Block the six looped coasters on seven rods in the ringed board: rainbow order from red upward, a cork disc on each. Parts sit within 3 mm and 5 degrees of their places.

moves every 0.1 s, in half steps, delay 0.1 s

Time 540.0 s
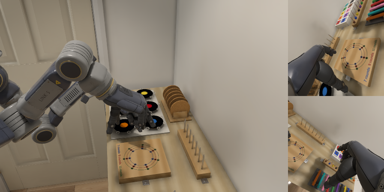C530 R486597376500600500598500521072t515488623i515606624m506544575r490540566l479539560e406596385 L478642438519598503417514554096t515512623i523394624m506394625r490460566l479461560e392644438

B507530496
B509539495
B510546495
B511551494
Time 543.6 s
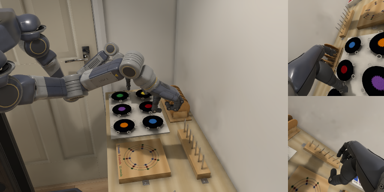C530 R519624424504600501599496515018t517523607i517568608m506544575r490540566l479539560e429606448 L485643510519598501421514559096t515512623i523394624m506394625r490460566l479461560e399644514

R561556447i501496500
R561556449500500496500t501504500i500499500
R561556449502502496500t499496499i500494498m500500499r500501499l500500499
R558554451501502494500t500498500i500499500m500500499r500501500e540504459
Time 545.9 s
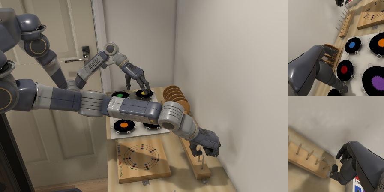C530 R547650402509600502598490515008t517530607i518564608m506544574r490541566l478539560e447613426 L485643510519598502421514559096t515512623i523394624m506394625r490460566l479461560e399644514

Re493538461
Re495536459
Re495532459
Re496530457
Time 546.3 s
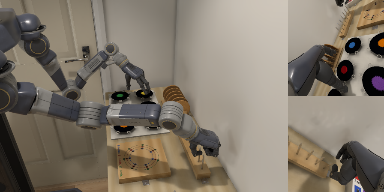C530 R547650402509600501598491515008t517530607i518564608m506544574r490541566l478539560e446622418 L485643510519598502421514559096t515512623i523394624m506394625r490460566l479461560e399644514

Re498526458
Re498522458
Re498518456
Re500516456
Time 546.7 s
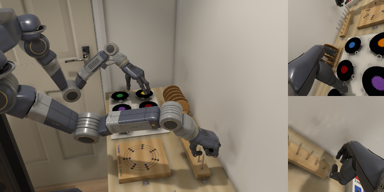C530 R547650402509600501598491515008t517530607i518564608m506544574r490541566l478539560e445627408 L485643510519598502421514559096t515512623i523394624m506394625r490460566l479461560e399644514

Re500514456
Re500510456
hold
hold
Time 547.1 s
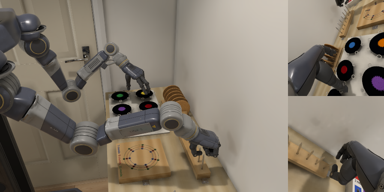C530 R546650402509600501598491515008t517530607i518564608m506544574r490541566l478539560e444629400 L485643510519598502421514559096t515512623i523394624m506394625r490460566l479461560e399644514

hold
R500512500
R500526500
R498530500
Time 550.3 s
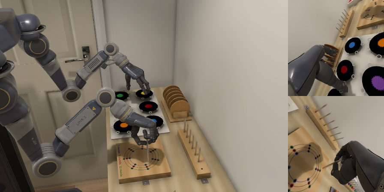C530 R496648413517590459598491519000t517536606i519553608m506544566r490541560l478541554e407648397 L485643510519598501421514559096t515512623i523394624m506394625r490460566l479461560e399644514

hold
hold
R498508500
R498516500
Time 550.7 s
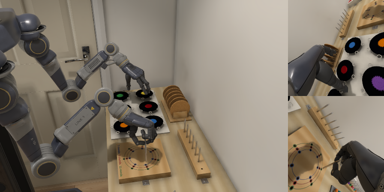C530 R496648413516590459598491519000t517536606i519553608m506544566r490541560l478541554e407649397 L485643510519598502421514559096t515512623i523394624m506394625r490460566l479461560e399644514

R498518500
R500516500
R498514498
R498508498
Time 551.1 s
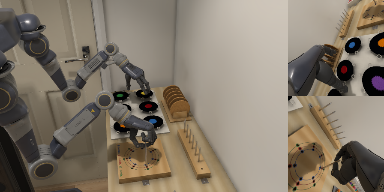C530 R496652413516590459598491519000t517536606i519553608m506544566r490541560l478541554e405649396 L485643510519598502421514559096t515512623i523394624m506394625r490460566l479461560e399644514

R498504498
R498504500
R498504500
R498504500
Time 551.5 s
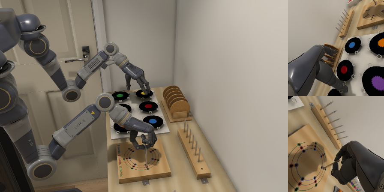C530 R496654413516590459598491519000t517536606i519553608m506544566r490541560l478541554e404649396 L485643510519598502421514559096t515512623i523394624m506394625r490460566l479461560e399644514

hold
R498502498
R499500494506500501500
R499500490512500503500
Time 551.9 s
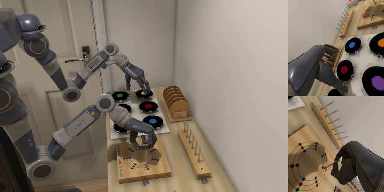C530 R496654413516590459598491519000t517536606i519553608m506544566r490541560l478541554e403649395 L485643510519598502421514559096t515512623i523394624m506394625r490460566l479461560e399644514

R499498484520500504500
R500498480528500504500
R500498478532502505500
R502498478532502505500
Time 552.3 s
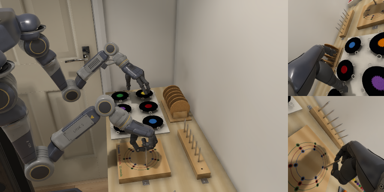C530 R496654410513596475598491517000t518536606i519553608m506544566r490541560l478541554e403649395 L485643510519598501421514559096t515512623i523394624m506394625r490460566l479461560e399644514

R502500478530500505500
R500500480528500504500
R499500486522500502500
R499504492514500501500
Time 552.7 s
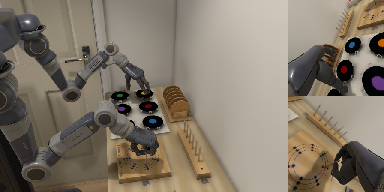C530 R496654407510599497598491515000t517536606i519553608m506544566r490541560l478541554e403649394 L485643510519598502421514559096t515512623i523394624m506394625r490460566l479461560e399644514

R498512496
R498516498
R498512500
hold
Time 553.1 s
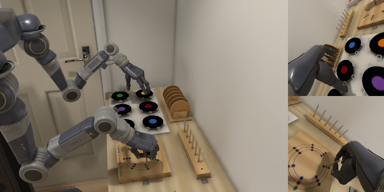C530 R496657406509600501599491514000t517536606i519553608m506544566r490541560l478541554e401650393 L485643510519598502421514559096t515512623i523394624m506394625r490460566l479461560e399644514

hold
hold
Rt500501500i500498499
R498500500t500501500i500499500
Rt500499500i500502500
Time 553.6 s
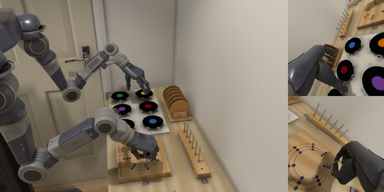C530 R496657407509600501599491515000t517536607i519553608m506544566r490541560l478541554e401650393 L485643510519598502421514559096t515512623i523394624m506394625r490460566l479461560e399644514

Rt500497500i500503500
Rt500496500i500504500
R498496498t500493501i499509500m500500502r500500502l500500501
R498478498t500497500m500500505r500499503l501499503
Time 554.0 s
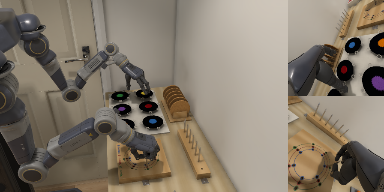C530 R496657407509600501599491515005t517531607i519559608m506544567r490541560l478541554e401650393 L485643510519598502421514559096t515512623i523394624m506394625r490460566l479461560e399644514

R502458500m500500506r500498503l501499504
R512448501m500500505r500499503l501499503
R528448502m500500503l500500502
R560468505r500500502l500500502
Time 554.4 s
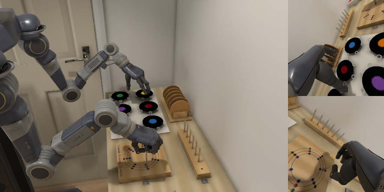C530 R499647407509600501598491515008t517530607i518564608m506543573r490540564l479539558e410648396 L485643510519598502421514559096t515512623i523394624m506394625r490460566l479461560e399644514

R588492508m500500501
R602502509r500501502
R606502507
R604500507
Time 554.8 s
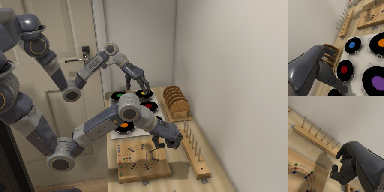C530 R521647409508600501599492515008t517530607i518564608m506543574r490540566l479539560e428641400 L485643510519598502421514559096t515512623i523394624m506394625r490460566l479461560e399644514

R600502509
R588506508
R572510506
R552516502
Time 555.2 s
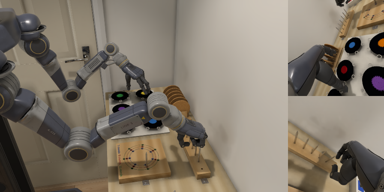C530 R541648411508600501599492515008t517530607i518564608m506543574r490540566l479539560e441632401 L485643510519598502421514559096t515512623i523394624m506394625r490460566l479461560e399644514

R534520501
R516514501
hold
hold
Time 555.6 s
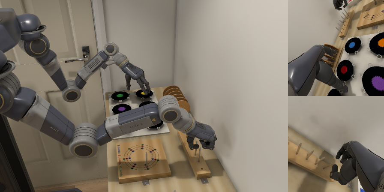C530 R546651411509600501599491515008t517530607i518564608m506543574r490540566l479539560e443630401 L485643510519598502421514559096t515512623i523394624m506394625r490460566l479461560e399644514

hold
hold
R498512500
R496526500502500500500
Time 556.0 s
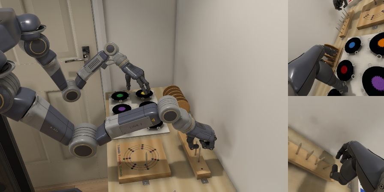C530 R546652411509600501598491515008t517530607i518564608m506543574r490540566l479539560e443630401 L485643510519598502421514559096t515512623i523394624m506394625r490460566l479461560e399644514

R496530500
R498524500t500504500i500495500
R496514500t500505500i500494500
R498504500500498498500i500494500
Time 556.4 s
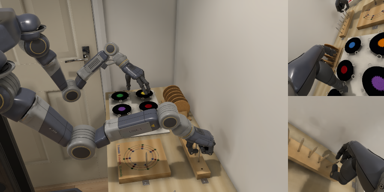C530 R545657411509600501599491514003t517533607i518560609m506543574r490540566l479539560e441632401 L485643510519598502421514559096t515512623i523394624m506394625r490460566l479461560e399644514

Ri501494499
Rt500501500i501494499
Rt500501500i501494500
Rt500502500i500496500
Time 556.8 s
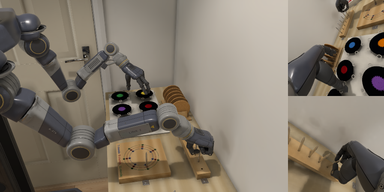C530 R545657411510600502598490515000t517535607i519554608m506543574r490540566l479539560e441632401 L485643510519598502421514559096t515512623i523394624m506394625r490460566l479461560e399644514

Rt500500499i500499499r500500499
Rt501502498i501498498m500500497r500500497l500500498
hold
Rt500504499i500497499m500500497r500500497l501500497
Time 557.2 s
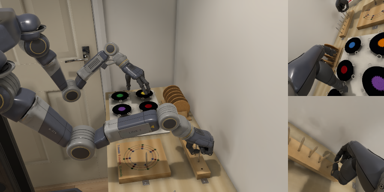C530 R545657411510600502598490515000t518536606i520553608m506543572r490540564l478540558e441632401 L485643510519598502421514559096t515512623i523394624m506394625r490460566l479461560e399644514

R498496498t500503499m500500497r500500497
R496482498m500500497r500500497l501501498
R496462500i501496498m500500497l500500498
R492448501r500501498l500500498
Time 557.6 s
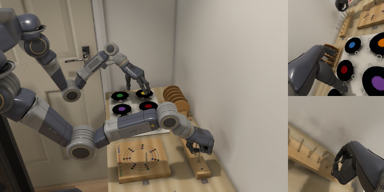C530 R545654411510599502598490515000t517536606i519552608m507544568r490540561l479540555e442631401 L485643510519598502421514559096t515512623i523394624m506394625r490460566l479461560e399644514

R482446502m500501498l500501498
R459460509492500499500
R437482515482500498500
R418496517478500498500
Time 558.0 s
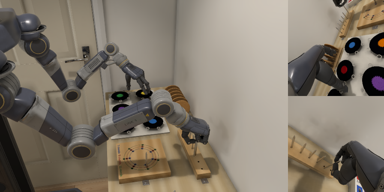C530 R537645413511599495598490516000t517536606i519552608m507544566r490541560l478541554e438634402 L485643510519598502421514559096t515512623i523394624m506394625r490460566l479461560e399644514

R408502520476500496500
R402504520476500496500
R402506520476500498500
R402506520476500498500
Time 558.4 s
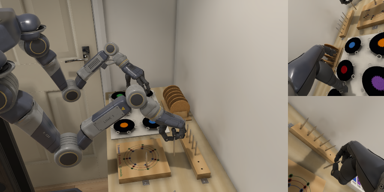C530 R517646417514596478598490518000t517536606i519552608m507545566r490541560l478541554e424643402 L485643510519598502421514559096t515512623i523394624m506394625r490460566l479461560e399644514

R402506520476502498500
R404506514474502498500
R409506506476500498500
R416506491486500501500
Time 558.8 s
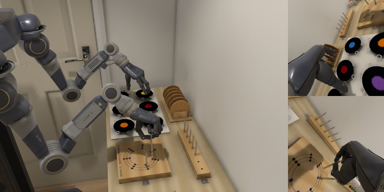C530 R496647419517591461598490519000t517536606i519552608m507545566r490541560l478541554e410648398 L485643510519598501421514559096t515512623i523394624m506394625r490460566l479461560e399644514

R424508475494500501500
R444506473
R464504477
R483502486
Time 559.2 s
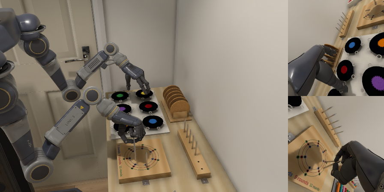C530 R484648414516590459598491519000t517536606i519552608m507545566r490541560l478541554e400650393 L485643509519598502421514559096t515512623i523394624m506394625r490460566l479461560e399644514

hold
hold
hold
hold
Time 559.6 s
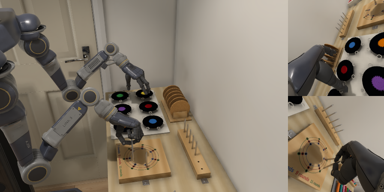C530 R483648414516590458598491519000t517536606i519552608m507545566r490541560l478541554e400650393 L485643510519598502421514559096t515512623i523394624m506394625r490460566l479461560e399644514

R498508500
R498518502
R498520504
R500516504
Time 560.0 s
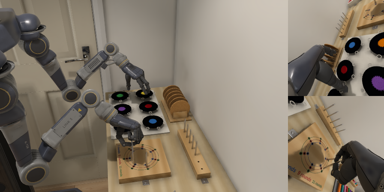C530 R483651414516590458598491519000t517536606i519552608m507545566r490541560l478541554e398650392 L485643510519598502421514559096t515512623i523394624m506394625r490460566l479461560e399644514

R500512502
R498508500
R498506498
R498504498
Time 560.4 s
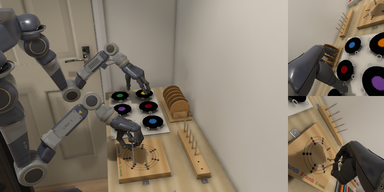C530 R483653415516589458598491519000t517536606i519552608m507545566r490541560l478541554e397650391 L485643510519598502421514559096t515512623i523394624m506394625r490460566l479461560e399644514

R498504500
R498502500
R498502500
R498502498502500500500
